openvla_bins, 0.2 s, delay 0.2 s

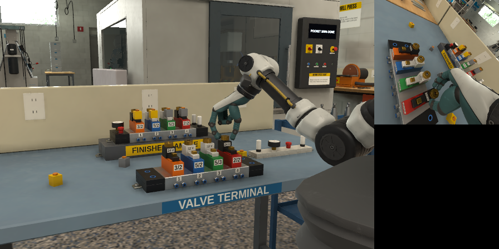R 114 32 1022, 1 98 18, -90 -7 43, 30, tips 15 24 124, 24 69 126, 6 69 125, -10 40 66, -21 39 60. Base. Camera 323, 0 -99 -17

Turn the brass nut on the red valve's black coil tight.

127 128 128 128 61 118 79 128 128 128 128 128 128 128 128 128 128 128 128 128 128 128 128 128 128
